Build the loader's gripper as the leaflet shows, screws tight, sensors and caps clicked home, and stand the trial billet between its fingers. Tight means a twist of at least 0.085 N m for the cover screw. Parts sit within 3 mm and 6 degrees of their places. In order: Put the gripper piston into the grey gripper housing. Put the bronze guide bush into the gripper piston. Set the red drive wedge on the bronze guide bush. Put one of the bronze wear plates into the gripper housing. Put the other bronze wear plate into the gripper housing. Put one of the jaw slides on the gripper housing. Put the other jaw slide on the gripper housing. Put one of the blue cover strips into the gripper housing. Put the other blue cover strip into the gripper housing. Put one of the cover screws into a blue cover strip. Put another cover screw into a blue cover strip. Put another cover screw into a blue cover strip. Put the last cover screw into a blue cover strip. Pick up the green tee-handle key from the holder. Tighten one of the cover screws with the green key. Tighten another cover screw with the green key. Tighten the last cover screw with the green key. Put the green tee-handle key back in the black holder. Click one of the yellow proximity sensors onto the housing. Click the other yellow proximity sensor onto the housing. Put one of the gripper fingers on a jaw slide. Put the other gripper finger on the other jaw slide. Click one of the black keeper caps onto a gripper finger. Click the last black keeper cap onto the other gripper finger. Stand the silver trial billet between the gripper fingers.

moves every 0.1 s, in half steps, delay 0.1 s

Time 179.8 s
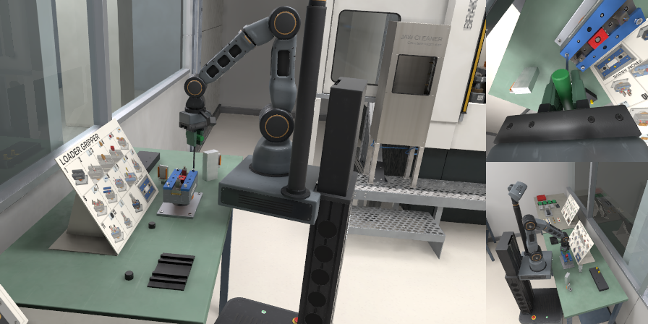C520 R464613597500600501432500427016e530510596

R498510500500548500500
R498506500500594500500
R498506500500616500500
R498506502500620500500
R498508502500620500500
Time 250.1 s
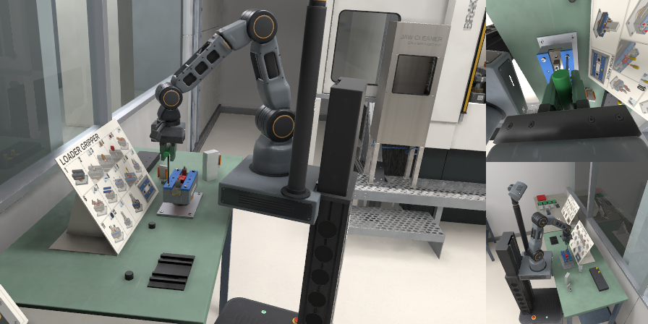C520 R447615564500600501403500524016e510513587

R496500500500620500500
R498500502500618500500
R498500502500618500500
R498500504498620500500
R498500504500620500500
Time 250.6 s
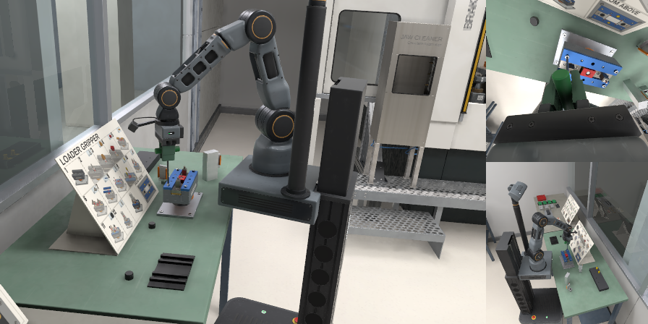C520 R446615565500600501480499598016e509513587

R500500504500618500500
R502500504500618502500
R504500504500618502500
R502500504500618500500
R502500504500620498500
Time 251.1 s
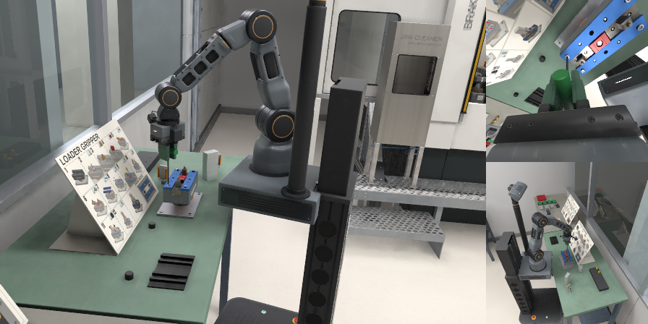C520 R446615566500600501579500561016e510513588

R504500502500620500500
R504500502500618500500
R506500501500618500500
R506500499500620500500
R506500499500618500500
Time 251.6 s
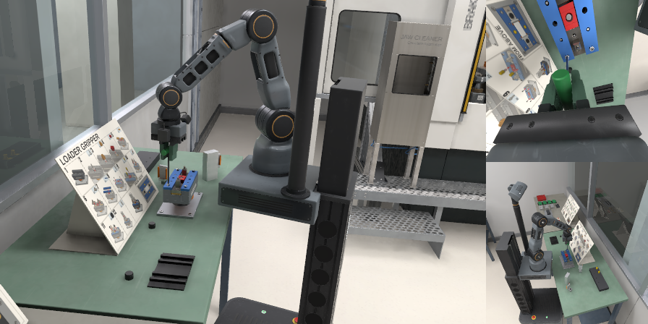C520 R447615566500600500589500455016e511513588

R506498497500610500500
R502490500500562498500
R502482502500502498500
R498488502500442498500
R496498502500402500500
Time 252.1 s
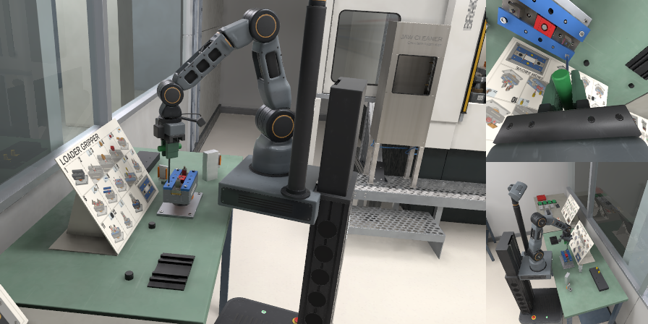C520 R448613566500600500572500431016e512512589

R496502502500388500500
R496500500500384500500
R496500500500384500500
R496500498500384500500
R496500498500384500500
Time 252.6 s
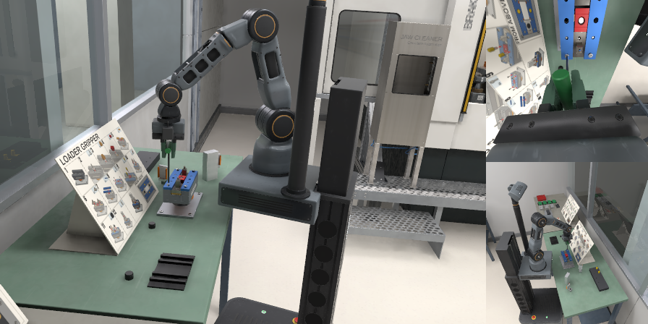C520 R447613566500600500595500530016e511513588

R496500498500382500500
R496500496500382500500
R498498496500384500500
R500498496500384500500
R502500496500382500500
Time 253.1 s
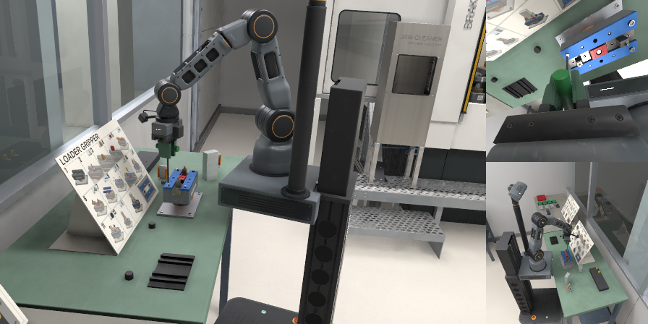C520 R446613565500600500516500599016e511513588

R499500494502382498500
R500500496502382498500
R504500498500382500500
R506500497500384500500
R504500498500384500500
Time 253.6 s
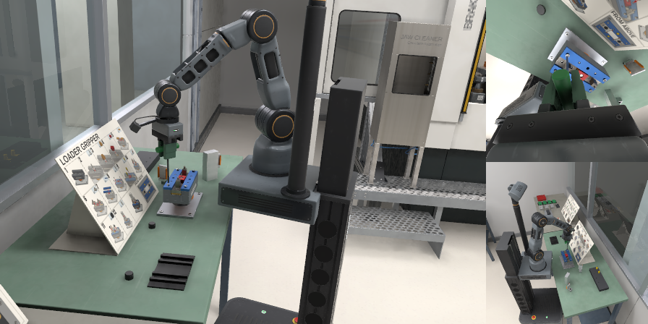C520 R447613564500600501419499558016e511513588

R502500498500384498500
R502500502500382498500
R504500502500382500500
R506500501500384500500
R504498502500384500500
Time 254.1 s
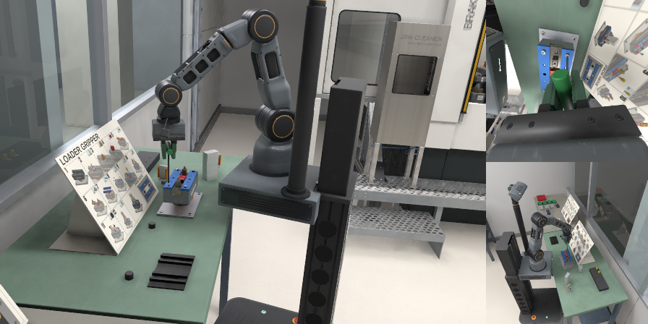C520 R448614564500600501411501454016e511513588

R502498504500382500500
R502500504500390500500
R502500502500432500500
R500500500500476500500
hold
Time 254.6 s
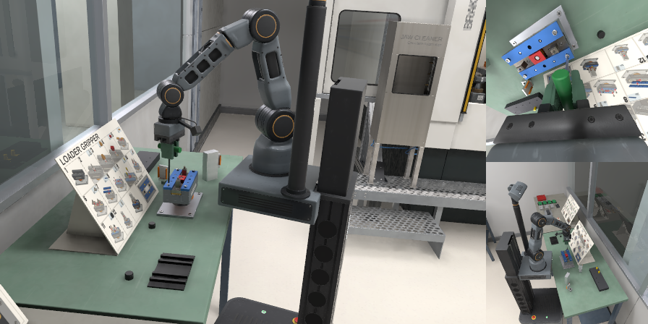C520 R448613564500600501466501406016e512513588

hold
R500506502
R500514502500508500500
R500512498500546500500
R500504498500586500500
